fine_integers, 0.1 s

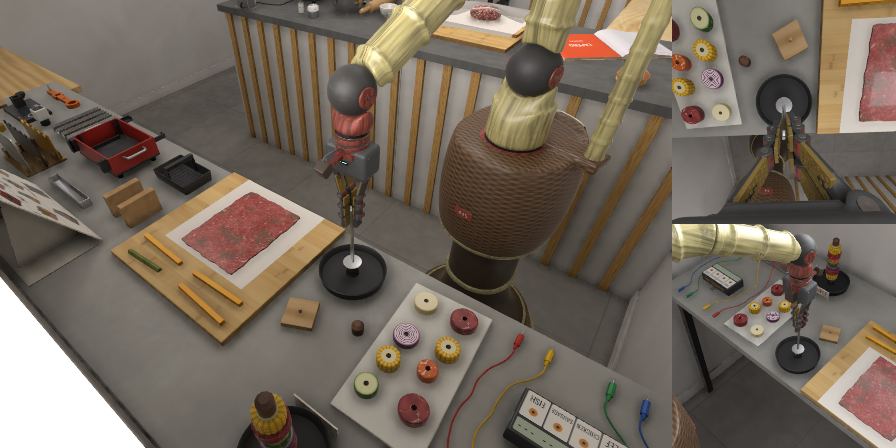R 615 -1 184, 0 0 -100, 23 -97 0, 7. Base. Camera 1024 493 759, -43 -59 -68, -78 62 -4
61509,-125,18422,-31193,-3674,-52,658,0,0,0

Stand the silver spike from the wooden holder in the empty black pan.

61521,-101,18368,-31176,-3691,-35,1675,-13,-1,0
